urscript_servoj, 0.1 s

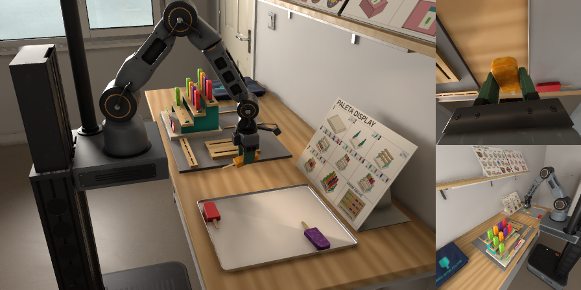R joints 12 32 118 6 30 161, 448 -72 124, 1 5 -100, 2 -100 -5, 39. Torso joints 579. Base. Camera 67 -1210 775, 22 87 -45, 97 -25 -1
servoj([0.2093, 0.5670, 2.0625, 0.1080, 0.5169, 2.8174])
rq_move(149)
set_torso([0.579])
set_base([0.000, 0.000, 0.0000])

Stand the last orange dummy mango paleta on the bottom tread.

servoj([0.0981, 0.4643, 2.2162, 0.2418, 0.3650, 2.7805])
rq_move(176)
set_base([0.000, 0.000, 0.0001])
